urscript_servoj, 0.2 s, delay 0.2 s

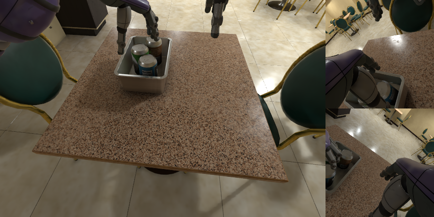R joints 135 32 -73 105 68 -98 69, 558 -60 286, 0 0 -100, 100 0 0, 96, tips 15 -12 123, 21 106 124, 4 106 125, -13 107 122. L joints 106 41 -47 104 75 -85 8, 565 114 215, 1 0 -100, -71 70 -1, 93, tips 15 7 125, 21 -101 125, 4 -101 126, -13 -101 122. Torso joints 275. Camera 198 8 428, 59 7 -80, 11 -99 0
servoj([2.3649, 0.5512, -1.2675, 1.8349, 1.1920, -1.7088, 1.1966]) # right
rq_move(0) # right
set_thumb([0.015, -0.012, 0.123]) # right
set_index([0.021, 0.106, 0.124]) # right
set_middle([0.004, 0.106, 0.125]) # right
set_ring([-0.013, 0.107, 0.122]) # right
servoj([1.8573, 0.7191, -0.8148, 1.8069, 1.3175, -1.4870, 0.1382]) # left
rq_move(7) # left
set_thumb([0.015, 0.007, 0.125]) # left
set_index([0.021, -0.101, 0.125]) # left
set_middle([0.004, -0.101, 0.126]) # left
set_ring([-0.013, -0.101, 0.122]) # left
set_torso([0.275])

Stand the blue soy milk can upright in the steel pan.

servoj([1.8593, 0.7323, -0.8046, 1.8351, 1.3342, -1.5037, 0.1566]) # left
rq_move(8) # left
set_middle([0.004, -0.102, 0.125]) # left
